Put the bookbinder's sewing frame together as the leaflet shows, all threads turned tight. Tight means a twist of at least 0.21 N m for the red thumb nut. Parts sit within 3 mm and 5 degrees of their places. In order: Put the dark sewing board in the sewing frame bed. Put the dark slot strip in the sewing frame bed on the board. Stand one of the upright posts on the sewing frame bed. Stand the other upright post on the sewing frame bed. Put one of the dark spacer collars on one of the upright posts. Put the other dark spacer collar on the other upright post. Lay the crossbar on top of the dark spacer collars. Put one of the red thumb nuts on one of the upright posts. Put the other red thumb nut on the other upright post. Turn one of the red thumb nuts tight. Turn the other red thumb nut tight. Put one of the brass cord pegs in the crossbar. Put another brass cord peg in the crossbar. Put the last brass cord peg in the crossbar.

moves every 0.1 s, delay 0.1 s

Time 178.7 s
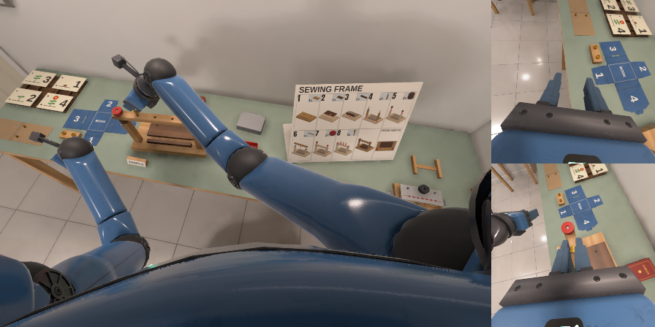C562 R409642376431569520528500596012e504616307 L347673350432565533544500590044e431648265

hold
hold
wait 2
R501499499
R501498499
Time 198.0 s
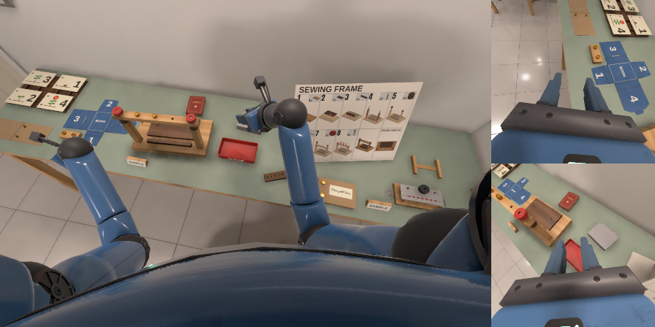C562 R507647369456569558581502559029e551651269 L347673350432565533544500590044e431648265

R568510495500516500500
R568510494500516500500
R567510493500516499500
R567510492500517499500
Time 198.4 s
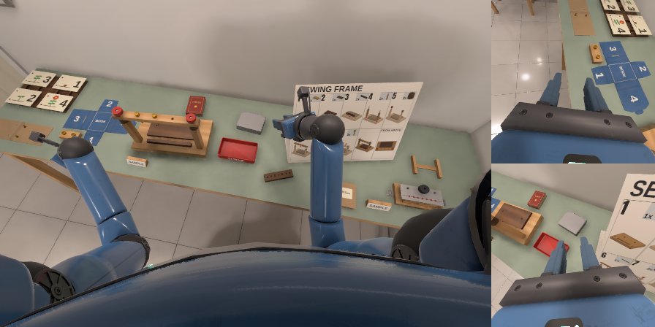C562 R537651367470569566592502539029e554653258 L347673350432565533544500590044e431648265

R568510490499517499500
R568510488499516499500
R567510486500516499500
R567510484500516499500
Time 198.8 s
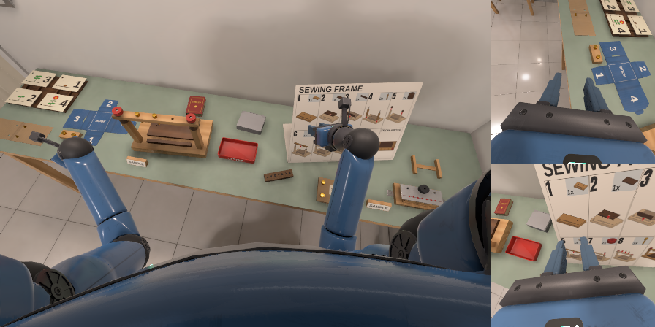C562 R566655362487569571599502516029e553653252 L347673350432565533544500590044e431648265

R567510482500516500500
R566510481500516500500
R566510480499516499500
R565510478499516499500
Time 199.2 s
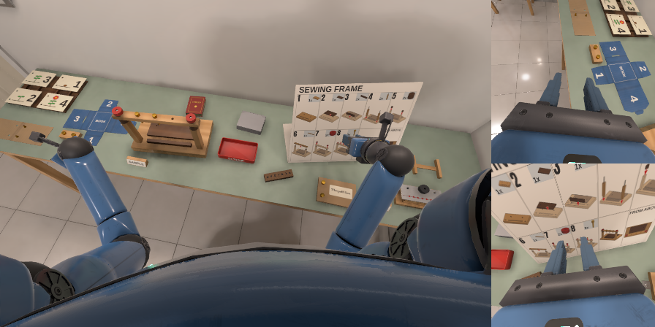C562 R595659354504569572600502492029e552653252 L347673350432565533544500590044e431648265

R565509476500515499500
R564510474500515499500
R564510473499515499500
R564509473499516499500
